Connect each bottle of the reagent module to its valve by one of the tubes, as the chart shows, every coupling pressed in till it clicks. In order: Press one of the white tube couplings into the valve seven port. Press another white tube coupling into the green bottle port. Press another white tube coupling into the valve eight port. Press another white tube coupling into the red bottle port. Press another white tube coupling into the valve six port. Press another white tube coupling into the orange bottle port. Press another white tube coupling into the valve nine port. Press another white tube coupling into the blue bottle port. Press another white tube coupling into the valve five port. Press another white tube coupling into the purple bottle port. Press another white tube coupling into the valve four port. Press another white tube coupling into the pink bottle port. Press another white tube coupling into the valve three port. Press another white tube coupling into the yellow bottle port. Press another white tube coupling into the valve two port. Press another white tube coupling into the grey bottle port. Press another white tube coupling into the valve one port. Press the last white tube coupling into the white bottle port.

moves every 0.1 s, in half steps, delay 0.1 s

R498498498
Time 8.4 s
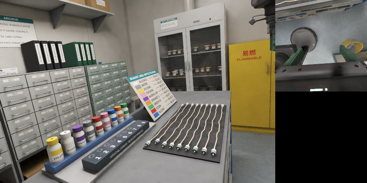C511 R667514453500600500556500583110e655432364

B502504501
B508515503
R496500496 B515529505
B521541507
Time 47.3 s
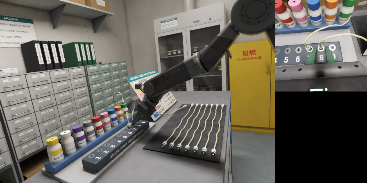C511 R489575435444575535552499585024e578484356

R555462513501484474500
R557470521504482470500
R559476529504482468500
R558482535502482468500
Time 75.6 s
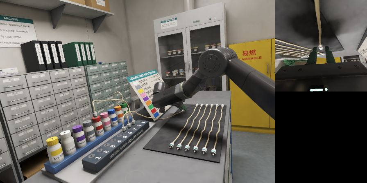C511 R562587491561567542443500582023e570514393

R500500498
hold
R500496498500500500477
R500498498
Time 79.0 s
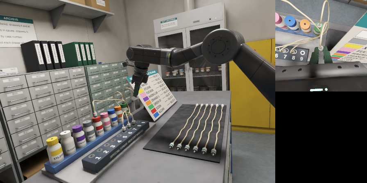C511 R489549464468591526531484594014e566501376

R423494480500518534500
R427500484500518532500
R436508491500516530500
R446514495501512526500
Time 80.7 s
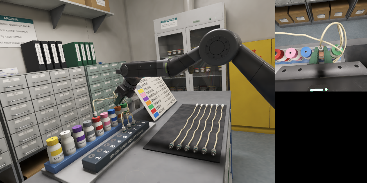C511 R466557460442573536552499585014e562502371

R502530496
hold
R502508496
R502498496
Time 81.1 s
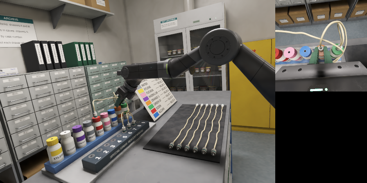C511 R466559460442572537553499585014e562502371

R502496496
hold
hold
R502496496500500500510
R502496496498500500509
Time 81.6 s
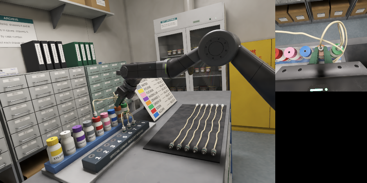C511 R466559460443574536553499585014e562502372

hold
R502496498500500500500
R504494498
R510488493
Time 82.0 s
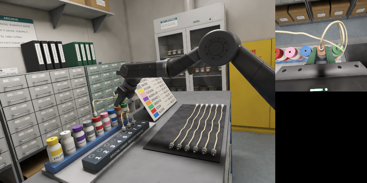C511 R466559460443574535553500585023e562502372

R521478485494504500500
R533470478488508497500
R540470472482514495500
R544474468476518495500
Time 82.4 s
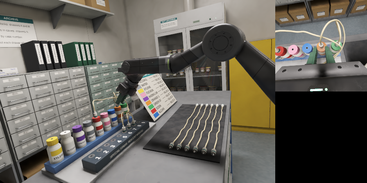C511 R470555458445576534555503583023e565498370

R544480466472520493500
R546486466470520492500
R546490464468520492500
R548494464470522492500
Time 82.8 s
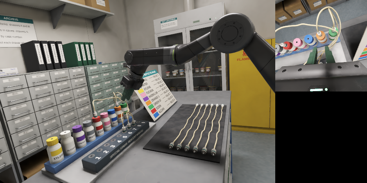C511 R479551451453585525567515573023e569494367

R546498464470522492500
R546500462470520492500
R546504462470520492500
R544506460470522492500
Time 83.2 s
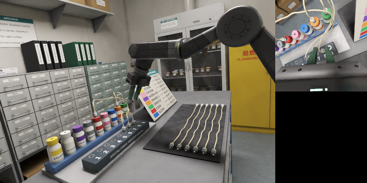C511 R488550444460590514577525558023e573490366

R544508460468522492500
R544510462468520492500
R544512462470520492500
R542514460470520492500
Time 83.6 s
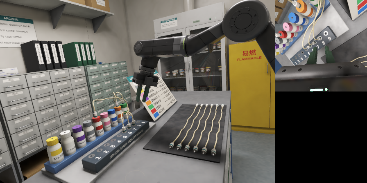C511 R499552435467594497588532536023e577488365

R542516460470522492500
R540516462470522494500
R540516462470520494500
R540520462470520492500
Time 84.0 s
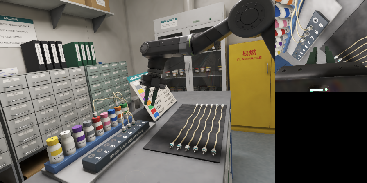C511 R508556427470594482593533514023e581485365

R538522462470522492500
R536520462470520492500
R534520462470520492500
R532524464470522492500
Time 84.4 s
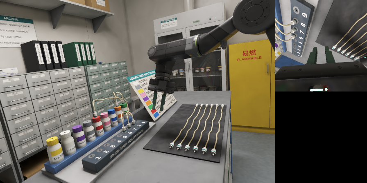C511 R516560419471589466596528492023e585484365

R532526464470522494500
R532528464470520494500
R528528463470520492500
R524532463470520492500
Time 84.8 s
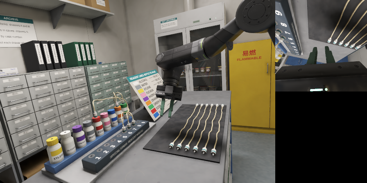C511 R523566412468581451594519471023e588483366

R520534467470520492500
R514534471472520495500
R507528476478516495500
R505520482484512495500
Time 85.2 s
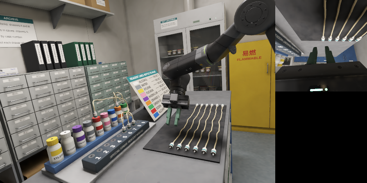C511 R527574405464571440588506454023e589485370

R503512488490506497500
R500504494496502500500
hold
hold
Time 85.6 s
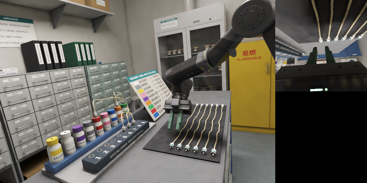C511 R527577402462567436586500449023e588486371

R493506484
R481514471500498500500
R476526463500496500500
R480534467
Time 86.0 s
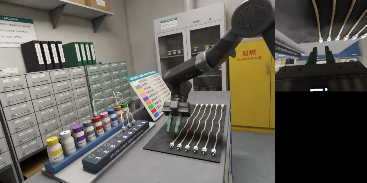C511 R524579398463567436586500449023e587486370

R487534477
R497530490
R500524496
R500516498
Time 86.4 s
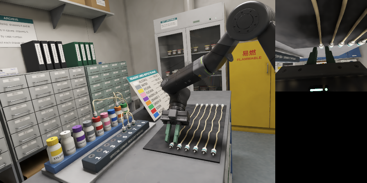C511 R522587395463567435587500450023e583488371

R500508498
hold
hold
R502498498500498500477
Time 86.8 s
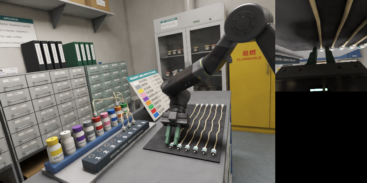C511 R522588395463567435587500450023e582488372

hold
hold
hold
hold
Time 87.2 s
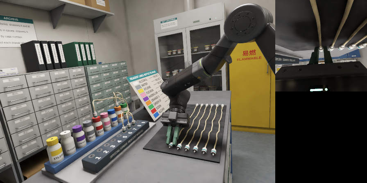C511 R522588395464567435587500451014e582489372

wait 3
R500490500506498502500
R500480502512494503500
R500470506518488505500
R497466510524482505500
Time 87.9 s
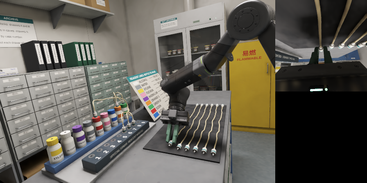C511 R522586395465570438589504454014e583487370

R495466516528480505500
R493466518530478508500
R491468522532478508500
R489470525532480508500
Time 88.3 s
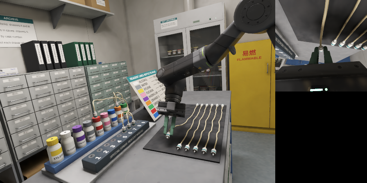C511 R520579399469580448594517470014e585484364

R489472527530480508500
R486474529530478508500
R486476531532478508500
R484478531532478508500
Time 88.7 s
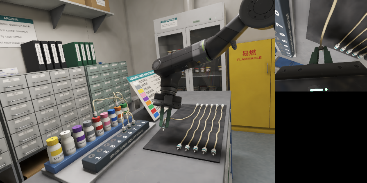C511 R517573405472588463596527491014e586482360

R482476533530478508500
R482478535530480508500
R482482535532480508500
R480484535532478508500
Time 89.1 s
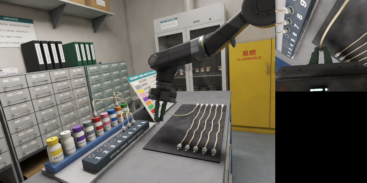C511 R513568413471593479594532513014e586481358

R480484535530478508500
R480486537530480508500
R480486537532480508500
R478488537532478508500
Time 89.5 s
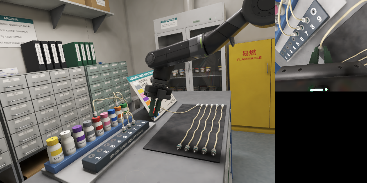C511 R509566420468595493589532532014e585481357

R476492537532478508500
R476494539532480508500
R476496537530480508500
R476498537530478510500
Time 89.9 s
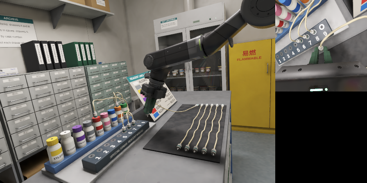C511 R504564429463592509580527553014e584481356

R474502535532478510500
R474506535532480508500
R474510531530480508500
R476514529530478508500
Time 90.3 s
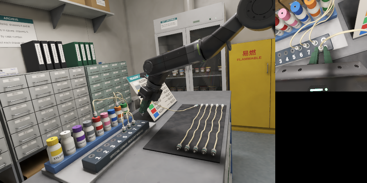C511 R497565438454585524567516572014e582482358

R479516525530480508500
R481518519528482507500
R485516511522486505500
R492510508514490503500
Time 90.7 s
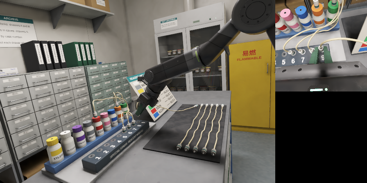C511 R493569443446577533556504583014e580484359

R496504502506496502500
hold
R502498498
hold
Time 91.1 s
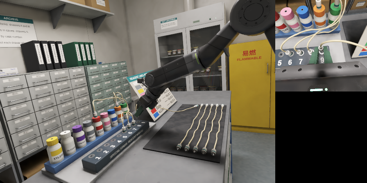C511 R491571444443574535553500585014e579485360

hold
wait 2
R500510498
R500522498
R502524498
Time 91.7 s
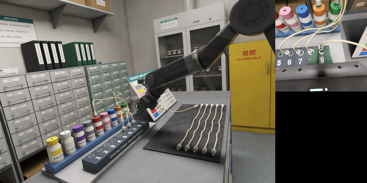C511 R491572444443575535553500585014e579485360

R502520498
R502518498
R502522496
R502526496
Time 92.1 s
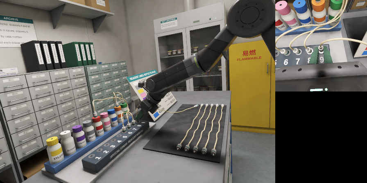C511 R491576444443574536553500585014e577486361

R502530496
hold
hold
R502508498
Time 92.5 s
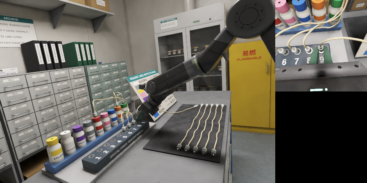C511 R491578444442573536553500585014e577486362

R502496498
R502494496
hold
hold
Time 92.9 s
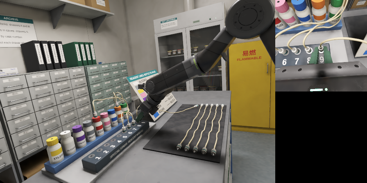C511 R491577444443574535553500585014e577487362

R502496498
hold
hold
hold
R502498498
hold
hold
hold
R502498498500500500510
R502498498500500500509
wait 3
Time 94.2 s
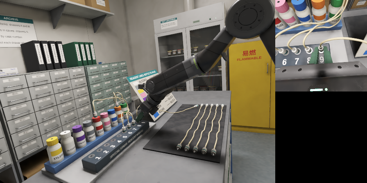C511 R491577444443574535553500585014e577487362

hold
R502496498
R508488496
R518478493500498498500
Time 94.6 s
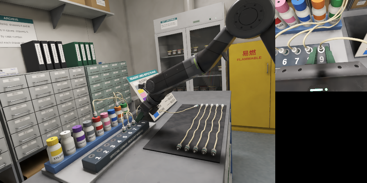C511 R492577443443574535553500585023e577486362

R534466494500494492500
R548460497501492484500
R558462503501488476500
R563468511500484470500
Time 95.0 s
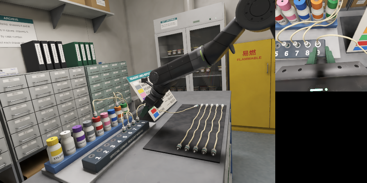C511 R500570443448579533548495587023e582483359

R567474522500482466500
R569480528500482464500
R568486532500482466500
R566490536500482466500
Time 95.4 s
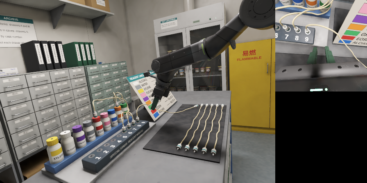C511 R512565447463589528536486592023e586482360

R566494540500482464500
R564496541500482464500
R564498541500482466500
R564498543500482466500
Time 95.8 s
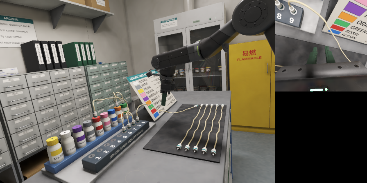C511 R527564456483596524518479596023e585485366

R564502545502484466500
R562504545502484466500
R562504545500482466500
R560504547500482466500
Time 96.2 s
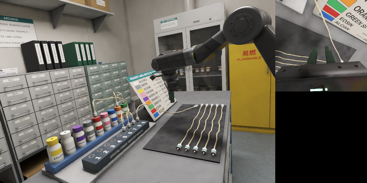C511 R542564467507597523497477597023e583490374

R558506547502482466500
R558508549502482466500
R558510549502482466500
R558512549502482464500
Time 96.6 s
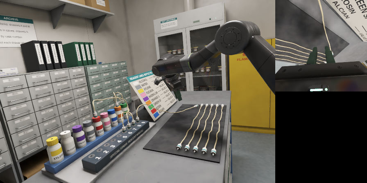C511 R554566479528592526478480595023e580496382

R556512547502482464500
R554514547500482466500
R554518547500482466500
R554522547502482466500
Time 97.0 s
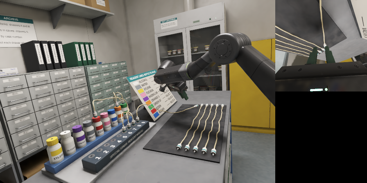C511 R566570490547583531461488591023e579504390

R548524543502482468500
R542524536502484470500
R529522524501488478500
R517516511501492486500
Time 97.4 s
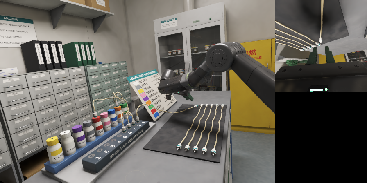C511 R576575499560570538448498585023e578511396

R508506504
hold
hold
R504498498
R516504505502504500500
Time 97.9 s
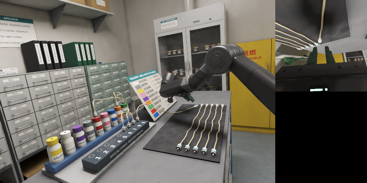C511 R577577500562567540446501584023e578512398

R531512512502508500500
R539526516500512500500
R537534516500512500500
R524534509
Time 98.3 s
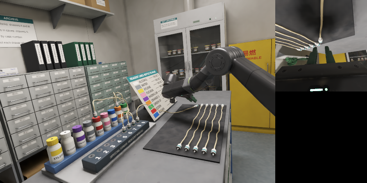C511 R583580503564567537450500587023e580515401

R512528501
R502522496
R500516498
R500508498
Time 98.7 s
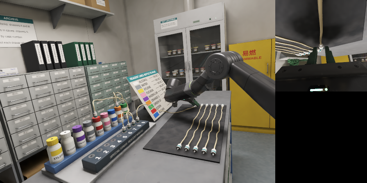C511 R586587504565567535453500588023e580519404

R500502498500502500500
hold
R500498498500500500477
hold
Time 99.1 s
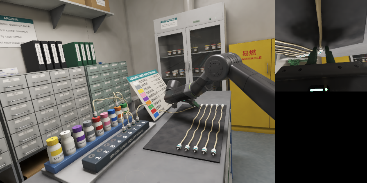C511 R586589505566567534454500589023e580520404

hold
hold
hold
hold
R496484494502502502500
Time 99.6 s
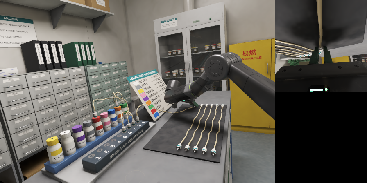C511 R586589505566567534453500588013e580520404

R488466491502504506500
R473446483501508516500
R459434476501512524500
R442432465500514530500
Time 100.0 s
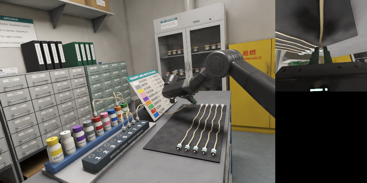C511 R582580502561572532458496590013e580517402

R430438460500516532500
R420446456502516534500
R416452454502518534500
R412458451500518534500
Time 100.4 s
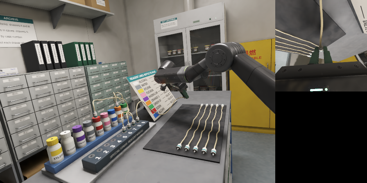C511 R566568494546585527471486595013e578511396

R410462453500516534500
R408466453500516534500
R406468451500516534500
R404470451502516534500
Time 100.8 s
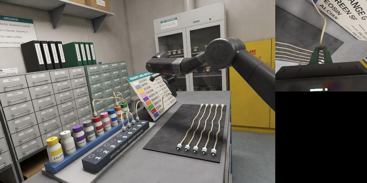C511 R546561484526594522487480597013e575507390

R404472453502518536500
R406474453500518536500
R404476453500516534500
R402478453502516534500
